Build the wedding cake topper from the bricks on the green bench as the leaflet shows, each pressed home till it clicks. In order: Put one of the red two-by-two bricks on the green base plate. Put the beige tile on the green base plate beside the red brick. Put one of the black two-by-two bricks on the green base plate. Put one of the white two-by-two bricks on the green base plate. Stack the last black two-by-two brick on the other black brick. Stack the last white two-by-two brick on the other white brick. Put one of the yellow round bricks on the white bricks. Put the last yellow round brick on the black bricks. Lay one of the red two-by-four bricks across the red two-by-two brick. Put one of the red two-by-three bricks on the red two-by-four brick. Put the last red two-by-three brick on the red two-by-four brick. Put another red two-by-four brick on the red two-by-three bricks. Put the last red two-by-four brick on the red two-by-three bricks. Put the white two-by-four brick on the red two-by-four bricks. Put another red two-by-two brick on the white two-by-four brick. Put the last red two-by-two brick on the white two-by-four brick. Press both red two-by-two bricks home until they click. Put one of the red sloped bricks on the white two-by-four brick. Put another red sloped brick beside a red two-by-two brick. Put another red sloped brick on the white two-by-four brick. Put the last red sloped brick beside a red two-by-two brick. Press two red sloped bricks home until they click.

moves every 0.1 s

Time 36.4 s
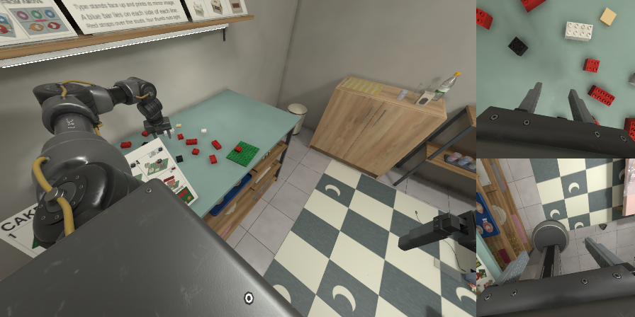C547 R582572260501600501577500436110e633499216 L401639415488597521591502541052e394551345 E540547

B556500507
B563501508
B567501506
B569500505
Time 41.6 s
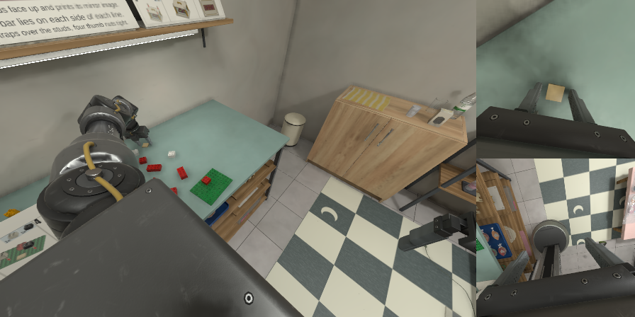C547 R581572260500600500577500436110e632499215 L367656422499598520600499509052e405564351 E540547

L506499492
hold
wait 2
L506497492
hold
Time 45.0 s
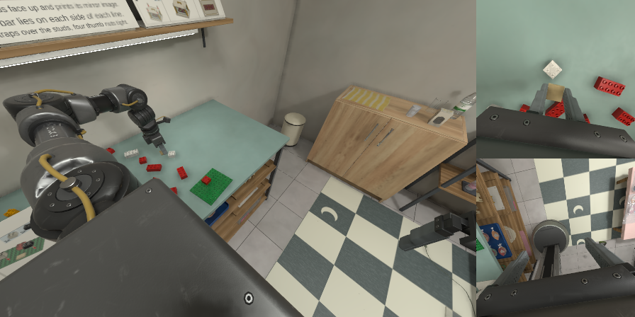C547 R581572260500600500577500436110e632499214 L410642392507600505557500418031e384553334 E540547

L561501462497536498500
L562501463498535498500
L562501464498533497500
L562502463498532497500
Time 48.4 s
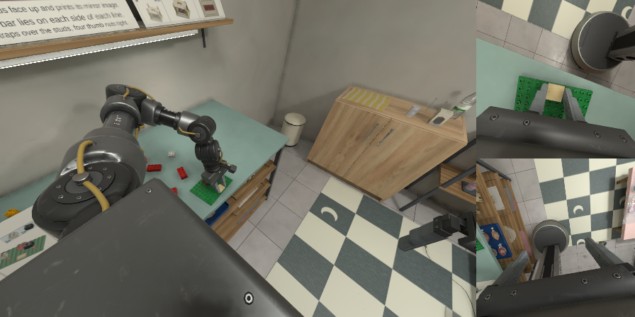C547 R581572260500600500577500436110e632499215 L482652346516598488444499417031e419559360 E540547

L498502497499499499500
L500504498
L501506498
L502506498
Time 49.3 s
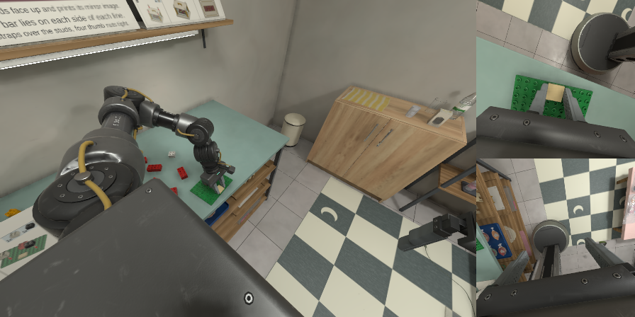C547 R581572260500600500577500436110e632499215 L481653346517598488444500417031e417560359 E540547

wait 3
L500509499
hold
hold
L501505499
L501502499500500500500
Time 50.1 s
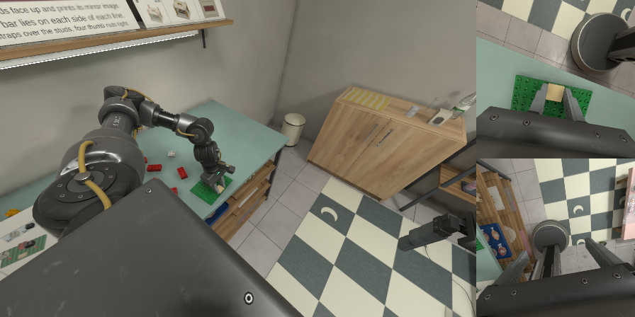C547 R581572260500600500577500436110e632499215 L481653346517598488444499417031e417560359 E540547

hold
hold
hold
hold
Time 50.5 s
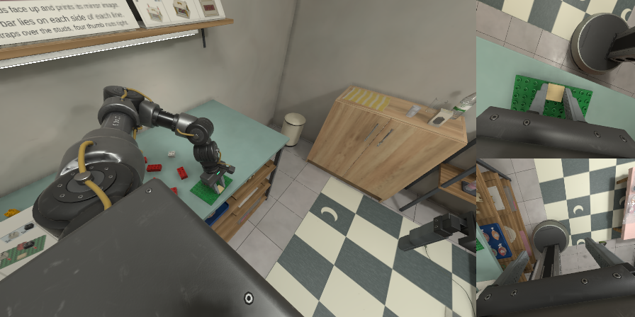C547 R581572260500600500577500436110e632499215 L481653346517598488444500417031e417560359 E540547

hold
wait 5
L501499498
L501497498
L502497499
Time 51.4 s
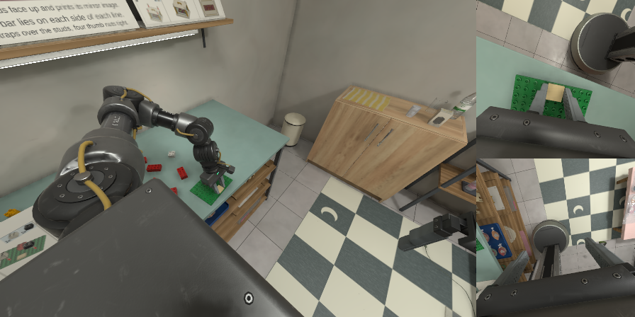C547 R581572260500600500577500436110e632499215 L481653345517598488444500417031e417559359 E540547

hold
hold
L502502498
L502503498
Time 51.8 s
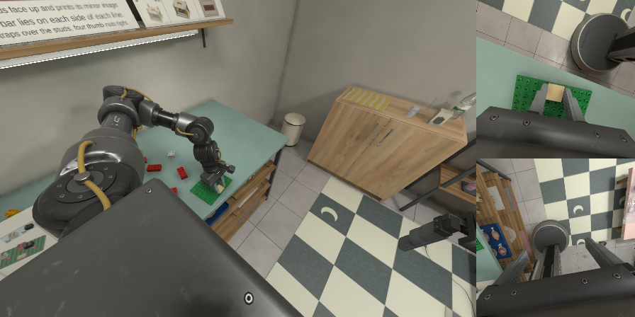C547 R581572260500600500577500436110e632499215 L481652346517598488444500417031e417559359 E540547

L501505498
L501506498
L500507498499500501500
hold
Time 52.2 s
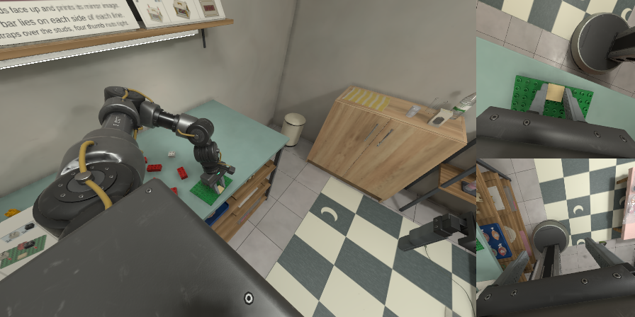C547 R581572260500600500577500436110e632499215 L481654346517598488444499417031e418560359 E540547

hold
hold
hold
L500507499
L500508499
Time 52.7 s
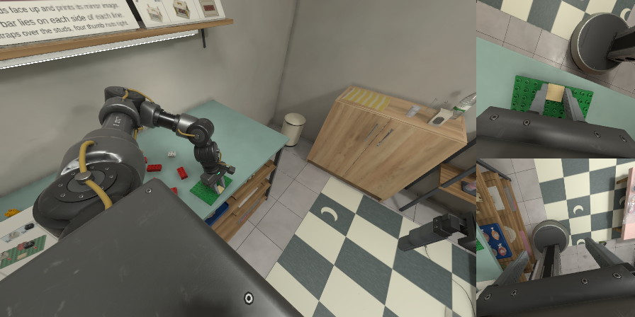C547 R581572260500600500577500436110e632499215 L481654346517598487444499417031e418560359 E540547

hold
hold
hold
L501504498
L501501498500500500510
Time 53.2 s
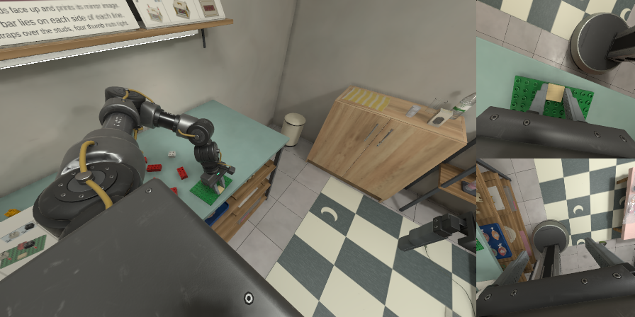C547 R581572260500600500577500436110e632499215 L481654346517598487444499417031e418560359 E540547

hold
hold
L502500498
L502498498
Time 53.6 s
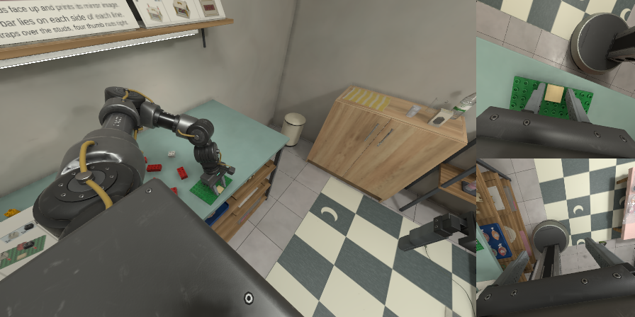C547 R581572260500600500577500436110e632499215 L481654345517598487444499417041e418560359 E540547

L500491499
L496482500500499501511
L483471500500496502500
L467466499500493503500
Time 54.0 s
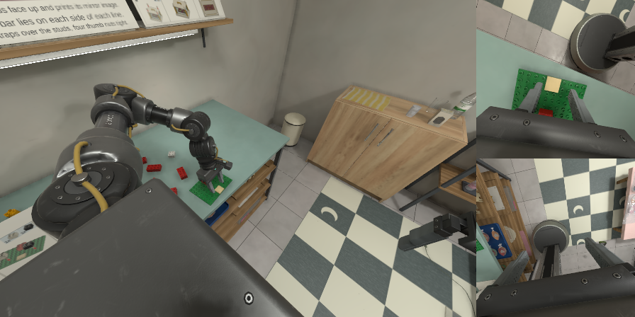C547 R581572260500600500577500436110e632499214 L476646346516598488447498415052e414557357 E540547

L450475497500489503500
L439488496500487504500
L435497496500486505500
L435498497500486506500
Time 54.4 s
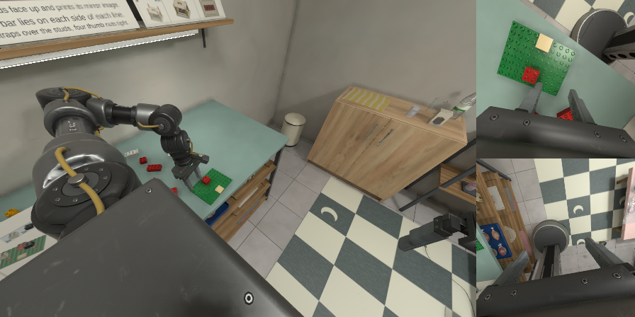C547 R582572260500600500577500436110e632499215 L453641345513599491463496407052e393553343 E540547

L435498497500485506500
L435497496501485505500
L435498495501485505500e461486442
L435497496501485505500e469484446
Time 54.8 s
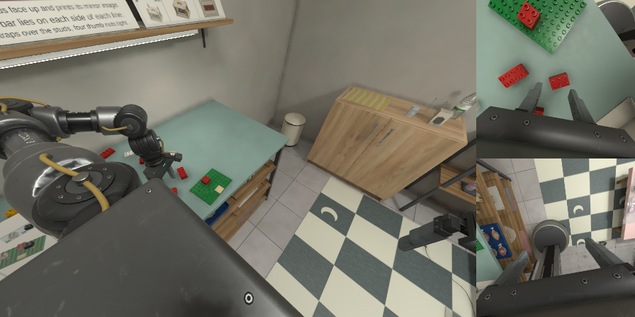C547 R581572260500600500577500436110e632499215 L426640344508600494483496402052e376550322 E540547

L435497498501486505500e475484450
L435497498502486504500
L435497497502486504500
L437498497502486504500
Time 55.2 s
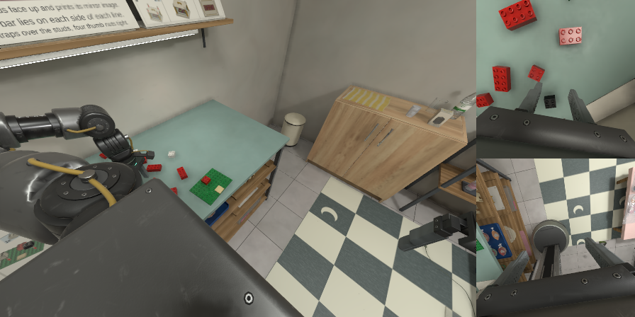C547 R581572260500600500577500436110e632499215 L399639344503600497502497400052e367543302 E540547

L447504497502487504500e493499475
L460510498502490503500
L478515499
L491515500501498501500
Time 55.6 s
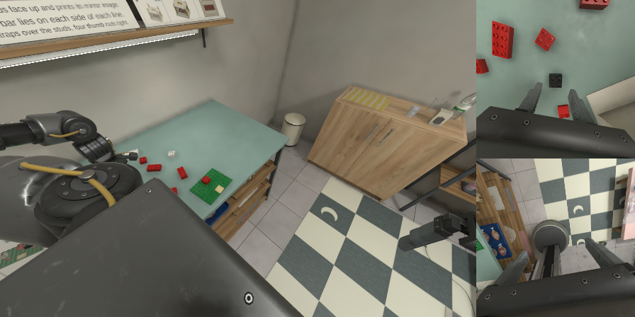C547 R581572260500600500577500436110e632499215 L384643343501600499514499401052e365542292 E540547

L499510499500499501500
hold
hold
hold
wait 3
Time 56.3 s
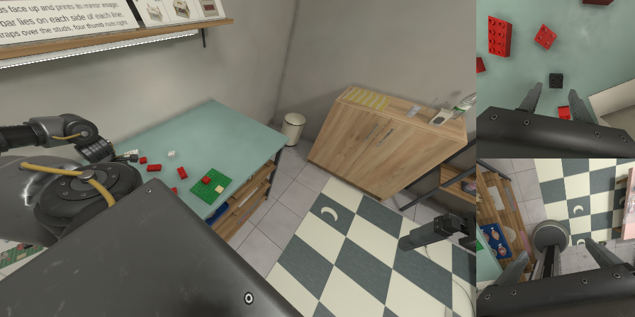C547 R581572260500600500577500436110e632499214 L384644343500600500514500401052e365543293 E540547

L503500500
hold
hold
hold
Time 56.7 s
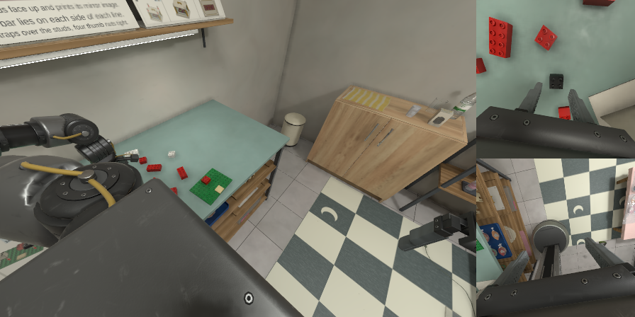C547 R581572260500600500577500436110e632499215 L384644344500600500514500401052e365543293 E540547

L503504498500494500500
L503507498500489500500
L503510498500486500500
L503510499500486500500
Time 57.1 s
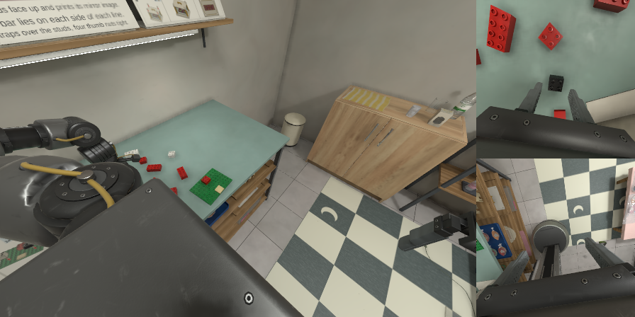C547 R581572260500600500577500436110e632499215 L385647343500600500528500404052e365544294 E540547

L503515499500491500500e502515511
L502520499500496500500
L501519499
L501513499
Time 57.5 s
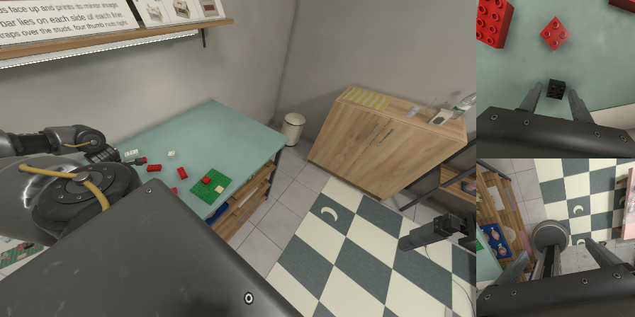C547 R581572260500600500577500436110e632499215 L385654343500600500534500406052e365548296 E540547

L502507499
L502504498
hold
hold
hold
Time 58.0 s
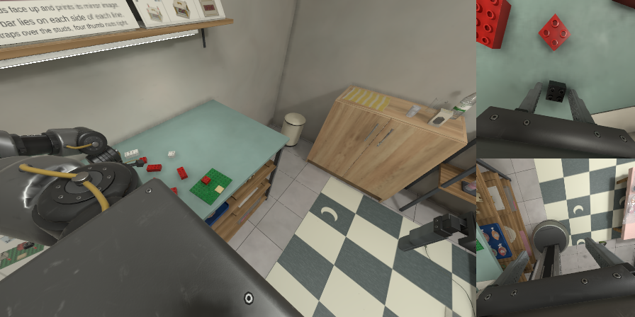C547 R581572260500600500577500436110e632499215 L385656343500600500534500406052e365549297 E540547

L502500499500500500460
L502500499500500500460
L502500498500500500460
L502500498500500500467
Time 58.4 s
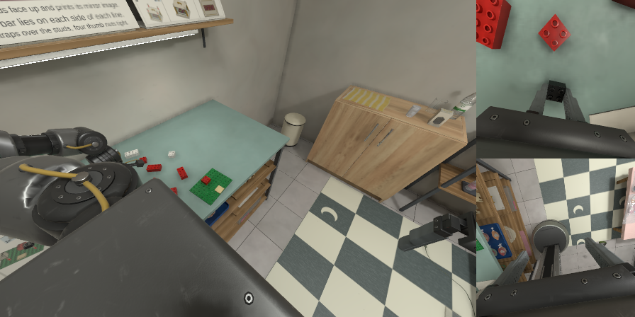C547 R581572260500600500577500436110e632499215 L385656343500600500534500406030e365549297 E540547

hold
L502500499
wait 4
L502491499
L505481500500501500500
L518469506500508500500
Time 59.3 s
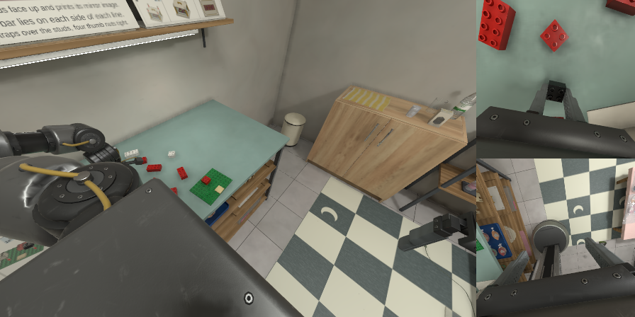C547 R581572260500600500577500436110e632499214 L386651344500600500532500405030e365547295 E540547

L534466512500515500500e505496519
L553475518500519499500e511504536
L565490518499518499500e517510550
L572498516499517499500e522511557
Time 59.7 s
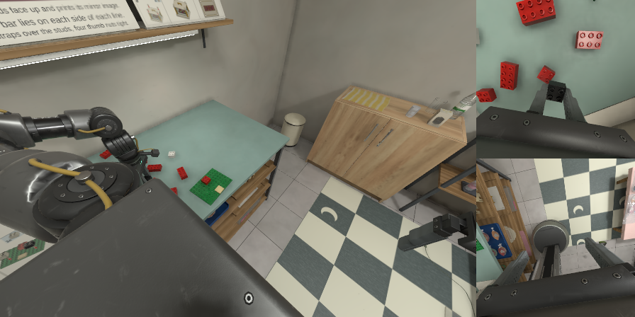C547 R581572260500600500577500436110e632499215 L406643351501600500509500400030e368547306 E540547

L572499512499517499500
L573496508499524499500
L572494506499531499500
L573494505500534499500
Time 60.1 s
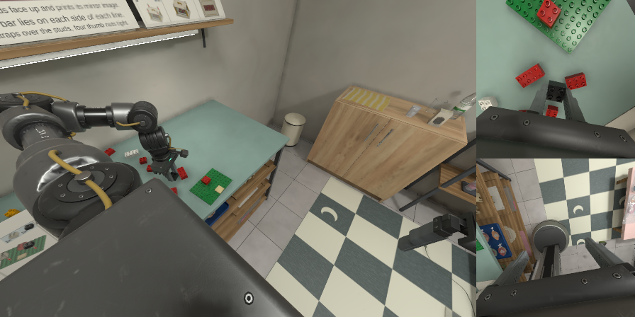C547 R581572260500600500577500436110e632499215 L433641355502600499474500404030e381551329 E540547

L573497505501531499500
L572500505501523499500
L572502505500515500500
L573505504500508501500e561504542
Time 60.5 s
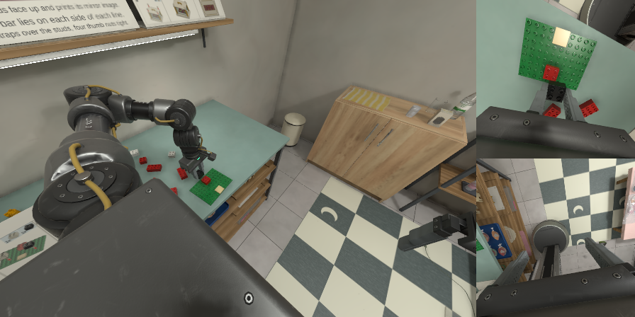C547 R581572260500600500577500436110e632499215 L461641357502600499447501415030e403555350 E540547

L570508503500504501500e563495536
L558513503501502501500e554491526
L543517502e536498514
L525518500500501500500
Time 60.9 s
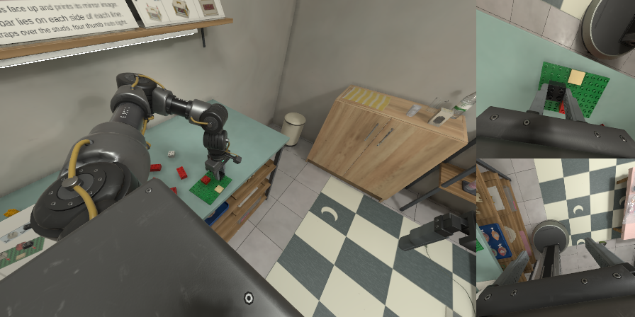C547 R581572260500600500577500436110e631500215 L481647359500600500445500417030e428553364 E540547

L512516499
L504512498500500500500
L502504499
hold
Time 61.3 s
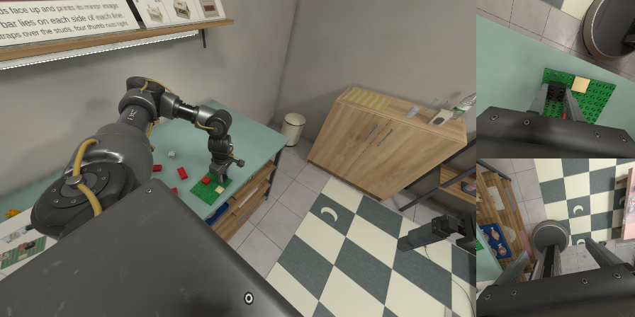C547 R581573260500600500577500436110e632500215 L484651359500600500445500417030e433556364 E540547

hold
hold
hold
hold
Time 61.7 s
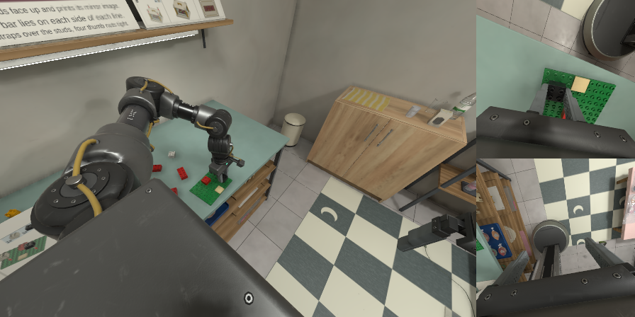C547 R581573260500600500577500436110e632500215 L484651359500600500445500417030e433556365 E540547

L500501498
hold
hold
hold
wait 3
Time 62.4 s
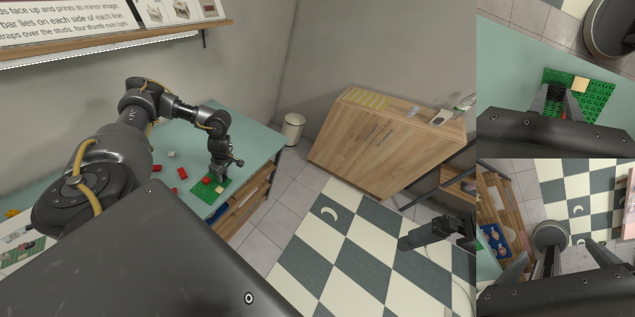C547 R581573260500600500577500436110e632500215 L483651359500600500445500417030e432556364 E540547

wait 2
L501503498
L501505498500501500500
L501506498
L501506498
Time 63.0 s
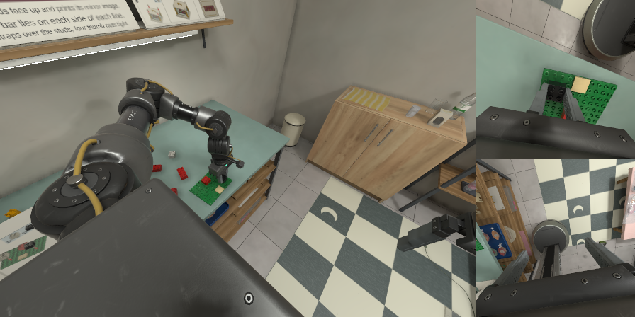C547 R581573260500600500577500436110e632500215 L483652359500600500444500417030e433556364 E540547

L501505498
L501505498
L501505499
L500506499500500501500
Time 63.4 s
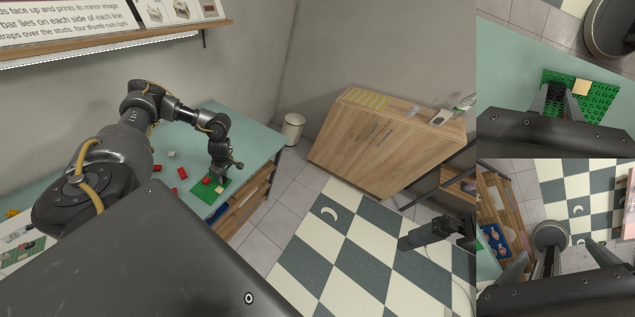C547 R581573260500600500577500436110e632500215 L483654359500600500444500417030e433558364 E540547

L500508499
L500509499
L500508499
hold
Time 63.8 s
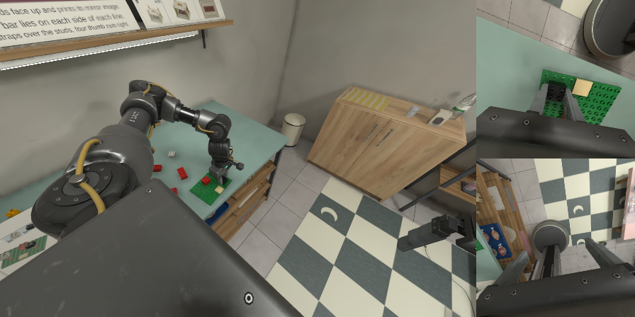C547 R581573260500600500577500436110e632500215 L483655359500600500444500417030e433558365 E540547

hold
L500503499
L501501498500500500510
L501500498
hold
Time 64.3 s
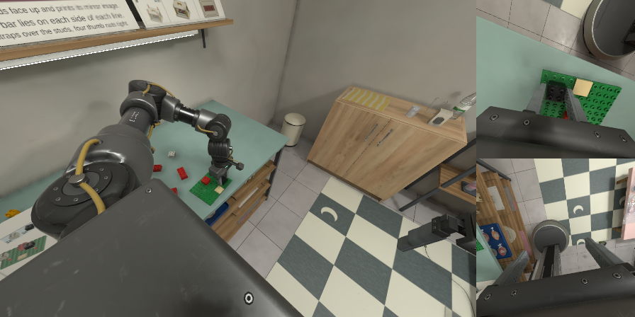C547 R581573260500600500577500436110e632500215 L483655358500600500444500417040e433558364 E540547

hold
L502498498
L501491499
L498481501500497500512
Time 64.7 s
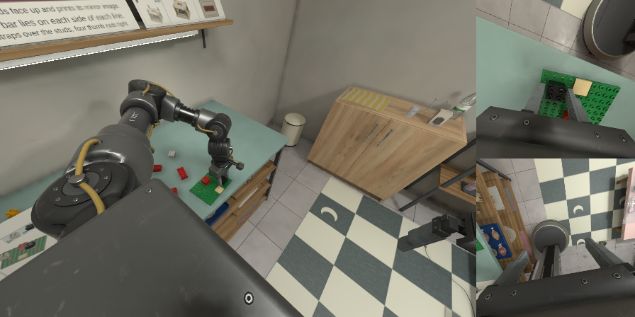C547 R581573260500600500577500436110e632500215 L483653358500600500444500417040e433557364 E540547

L485470508501485500500
L471466516503472500500
L456474524504459499500
L447488528504452499500
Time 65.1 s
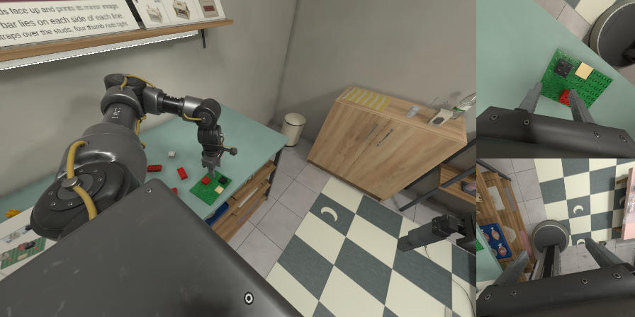C547 R581573260500600500577500436110e632500215 L473642365500600504474504404052e420552360 E540547

L443496531504448498500
L443498531505448498500
L444497531505448497500
L445497530505449496500
